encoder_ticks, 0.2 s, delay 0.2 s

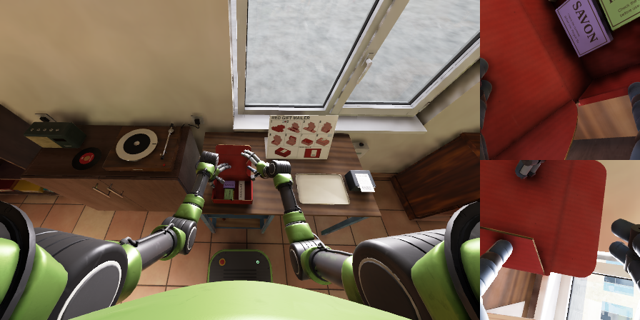R joints -7 2 88 19 -67 -42, 599 -40 226, 66 66 -35, 24 25 94, 94, tips 0 -56 146, 12 55 147, -12 55 147. L joints -10 12 72 -6 -94 -30, 562 111 121, 37 -31 -88, -67 57 -48, 126, tips 0 76 145, 12 -74 147, -12 -74 147. Torso joints 800. Base. Head 0 58. Camera 101 -1 1032, 53 0 -85, 0 -100 0
1963,2066,3053,2266,1289,1575,94,0,-56,146,12,55,147,-12,55,147,1931,2187,2867,1980,982,1706,126,0,76,145,12,-74,147,-12,-74,147,800,0,0,2048,2048,2707

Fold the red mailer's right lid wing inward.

2092,2094,3037,2319,1214,1416,95,0,-57,146,12,56,147,-12,56,147,1938,2178,2860,1991,1007,1703,126,0,84,141,12,-74,147,-12,-74,146,800,0,0,2048,2048,2707
